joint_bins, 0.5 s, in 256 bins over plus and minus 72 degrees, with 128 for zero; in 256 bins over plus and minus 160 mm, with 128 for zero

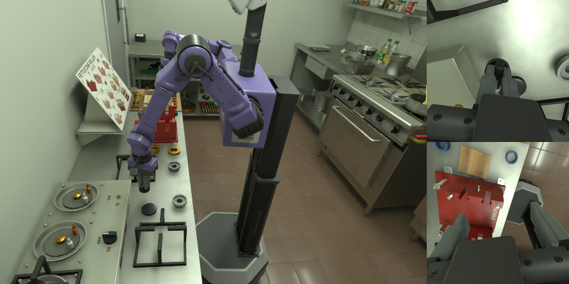R joints 154 84 42 124 60 125 -125, 385 -350 247, 0 0 -100, -87 -50 0, 94. L joints 145 11 0 122 -14 -28 -86, 419 274 68, 0 0 -100, -96 29 0, 12. Torso joints 796. Base. Camera 244 1020 771, -8 -83 -55, -100 3 9

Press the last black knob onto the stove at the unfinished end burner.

128 128 128 128 128 129 128 255 131 141 131 120 118 111 103 0 127 128 128 128
